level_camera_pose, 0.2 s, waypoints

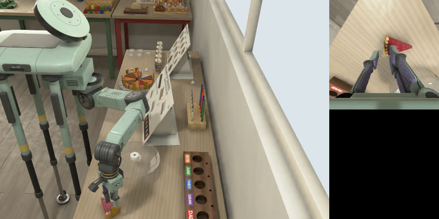R -179 944 755, 0 100 0, -68 0 73, 26. Base. Camera 1045, 1 57 82, 100 -2 0
R455736439500600500432500573026 B500500500

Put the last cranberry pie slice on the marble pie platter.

R455741439
